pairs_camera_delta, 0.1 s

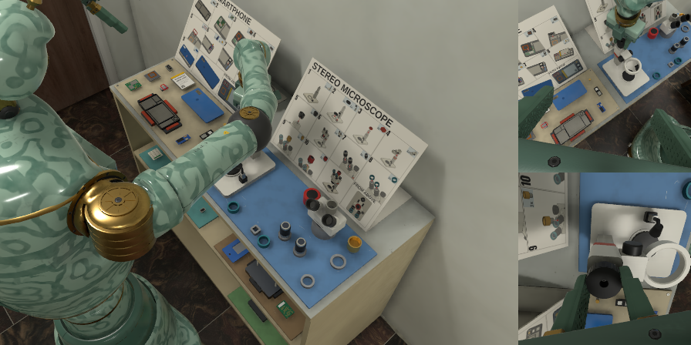R -18 -157 1313, 0 61 80, -56 66 -50, 34. L -305 -380 1097, 60 45 65, -12 87 -49, 110. Base. Camera 1139, 0 -61 -80

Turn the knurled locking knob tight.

R: position x=+1 y=+1 z=-2 rotation rx=-0.6 ry=+16.8 rz=+21.2 grip=-33 | L: position x=+0 y=+1 z=-1 | base forward=+0 left=+0 turn_left=+0.0
